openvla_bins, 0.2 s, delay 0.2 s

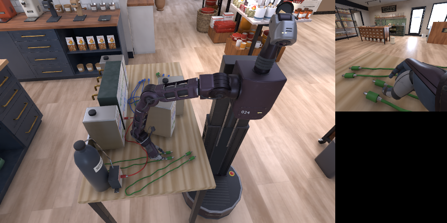R -25 253 1053, 65 44 62, 20 68 -71, 15, tips 13 20 104, 13 59 105, 5 36 62, -8 33 56, -18 33 50. Base. Camera 1830, 0 -70 -71

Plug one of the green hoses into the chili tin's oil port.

138 133 131 126 125 128 48 128 128 128 128 128 128 128 128 128 128 128 128 128 128 128 128 128 128
